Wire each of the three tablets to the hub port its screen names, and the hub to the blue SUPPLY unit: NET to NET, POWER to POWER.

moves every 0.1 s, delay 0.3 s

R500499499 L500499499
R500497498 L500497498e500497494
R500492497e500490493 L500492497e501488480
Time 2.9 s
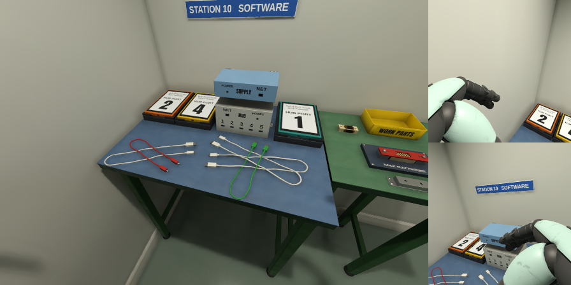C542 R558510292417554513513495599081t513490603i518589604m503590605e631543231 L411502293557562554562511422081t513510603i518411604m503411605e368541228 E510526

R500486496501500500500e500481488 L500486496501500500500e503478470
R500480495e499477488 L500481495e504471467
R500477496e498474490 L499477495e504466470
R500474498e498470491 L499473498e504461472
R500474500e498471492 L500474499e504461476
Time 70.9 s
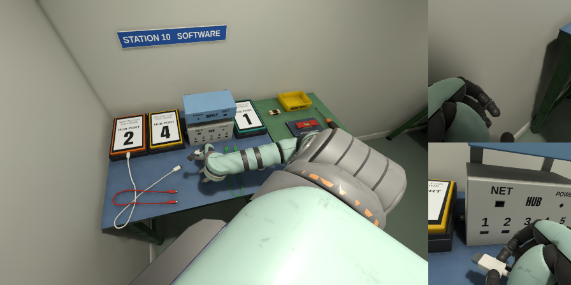C553 R489655354447581524538498592005t515526591i515551592m505538553e574600326 L442663234528580554595469496014t514479590i514442591m505463562e490602148 E456551

R497500505501518498500
R497501505500519498500
R497501504500519498500
R497501504500518498500
R498502505500518499500
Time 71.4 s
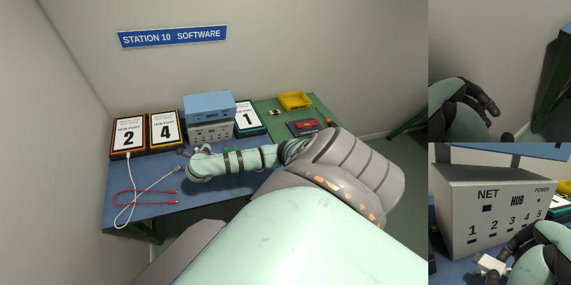C553 R488655358463582544571495570005t515526591i515551592m505538553e558609324 L442663234528580554595469496014t514479590i514442591m505463562e490602148 E456551

R498502505500518499500
R497501504500515498500
R498500503500513499500e480495508
R498501504500510499500
R498502507500506499500
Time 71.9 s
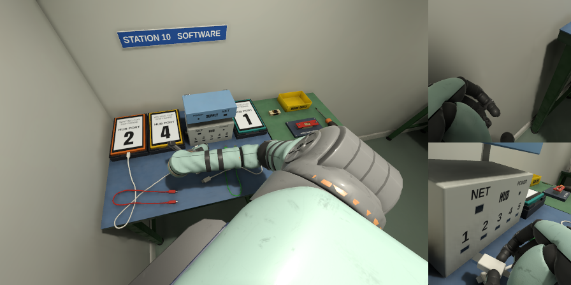C553 R488657361480583553589493544005t515526591i515551592m505538553e547610325 L442663234528580554595469496014t514479590i514442591m505463562e490602148 E456551

R499501505500503500500
hold
R500499500
hold
hold
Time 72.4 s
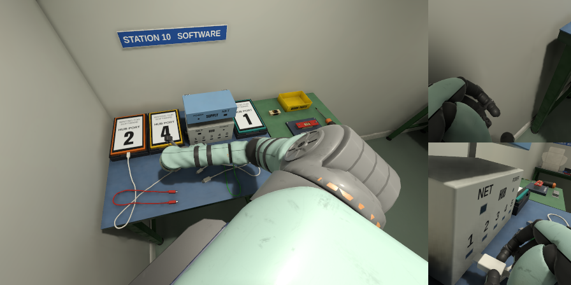C553 R487658364490583555595492529005t515526591i515551592m505538553e539609327 L442663234529580554595469496014t514479590i514442591m505463562e490602148 E456551

R499498501500500501500
R499497503499500504500
R499497503
R499498503
R499499502
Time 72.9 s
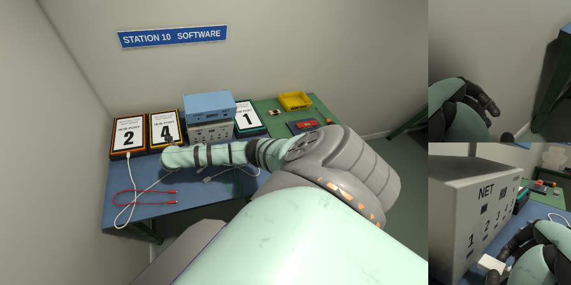C553 R487658364489583555595493530005t515526591i515551592m505538553e540610326 L442663234529580554595469496014t514479590i514442591m505463562e490602148 E456551

R499499502
hold
hold
hold
Rt500517490i504482488
